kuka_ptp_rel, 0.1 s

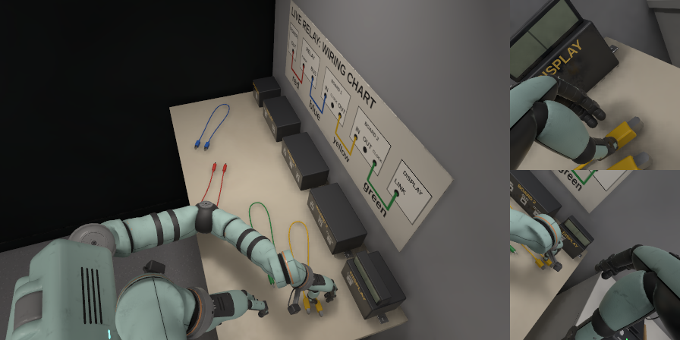R joints 147 58 -70 114 -120 123 -133, 401 -40 338, 0 0 -100, 100 0 0, 81, tips 13 -10 103, 18 89 104, 3 90 105. L joints 79 33 -48 89 66 -92 89, 648 23 26, 4 -16 -99, -100 7 -5, 23, tips 13 -22 104, 18 -57 106, 3 -58 106. Torso joints 123. Base. Camera 395 -212 926, 18 62 -76, 96 -29 -1

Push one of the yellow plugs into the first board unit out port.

L: GRIP(24.4)
